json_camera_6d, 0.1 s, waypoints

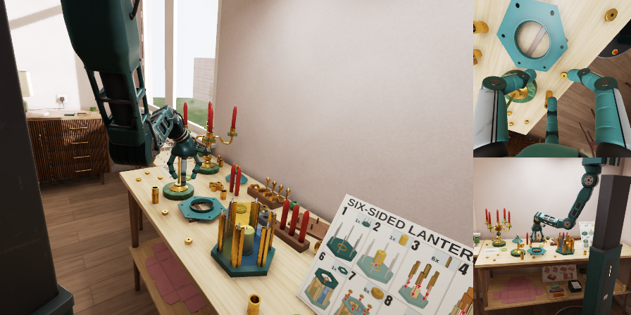R -196 76 920, -9 94 34, -78 15 -61, 57, tips 0 -38 153, 32 18 153, -32 18 153. Base. Camera 544, 9 -94 -33
{"arm": {"position": [-0.196, 0.076, 0.920], "rotation": [0.622, 0.320, -0.714, -0.778, 0.151, -0.610], "gripper": 0.057, "thumb": [0.000, -0.038, 0.153], "index": [0.032, 0.018, 0.153], "middle": [-0.032, 0.018, 0.153]}, "base": [0.000, 0.000, 0.000]}

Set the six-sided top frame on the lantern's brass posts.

{"arm": {"position": [-0.162, 0.106, 0.949], "rotation": [0.722, 0.294, -0.626, -0.686, 0.189, -0.703], "gripper": 0.089, "thumb": [0.000, -0.055, 0.153], "index": [0.048, 0.027, 0.153], "middle": [-0.048, 0.027, 0.153]}, "base": [0.000, 0.000, 0.001]}
